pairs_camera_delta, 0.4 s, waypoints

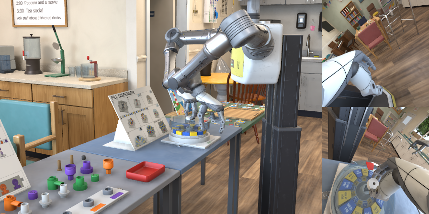R 155 48 2138, 0 98 20, 52 17 -84, 32, tips 15 26 134, 25 74 136, 7 74 135, -11 47 60. L 202 88 1590, 0 98 20, -91 -8 42, 35, tips 13 -15 134, 16 -86 135, 7 -47 80, -11 -43 71. Base. Camera 600, 0 -98 -20

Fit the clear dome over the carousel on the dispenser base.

R: position x=+0 y=+3 z=+0 rotation rx=+0.0 ry=-0.9 rz=+0.2 grip=-15 thumb thumb_x=+2 thumb_y=+27 thumb_z=-8 index index_x=-2 index_y=-14 index_z=-4 middle middle_x=-1 middle_y=-14 middle_z=-5 ring ring_x=+0 ring_y=+0 ring_z=+0 | L: position x=+0 y=+0 z=+0 thumb thumb_x=+0 thumb_y=+0 thumb_z=+0 index index_x=+0 index_y=+0 index_z=+0 middle middle_x=+0 middle_y=-1 middle_z=-1 ring ring_x=+0 ring_y=+0 ring_z=+0 | base forward=+0 left=+0 turn_left=+0.0
